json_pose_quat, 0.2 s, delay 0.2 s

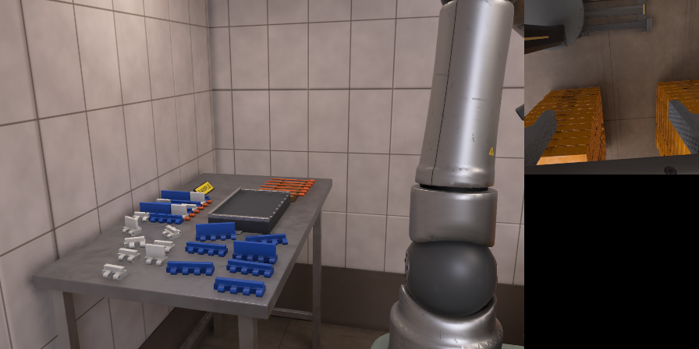R -209 -344 263, 0 0 -100, 0 -100 0, 110. Base. Camera 132 592 507, 26 -93 -24, -97 -26 -2
{"arm": {"position": [-0.209, -0.344, 0.263], "rotation": [0.001, 1.000, 0.000, 0.000], "gripper": 0.110}, "base": [0.000, 0.000, 0.000]}

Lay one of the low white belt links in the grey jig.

{"arm": {"position": [-0.209, -0.345, 0.263], "rotation": [0.000, 1.000, 0.000, 0.000]}, "base": [-0.001, -0.075, 0.003]}
